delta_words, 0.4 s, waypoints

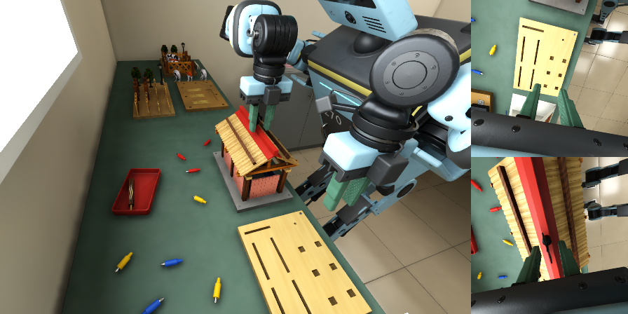R 82 283 498, 0 100 0, 95 0 33, 30. L 191 265 241, 0 100 0, 95 0 32, 30. Base. Camera 1281, 4 62 79, 100 -7 0

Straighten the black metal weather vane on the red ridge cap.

R left 8 up 4 away 22 tipaway 0 L right 1 down 1 B500500500
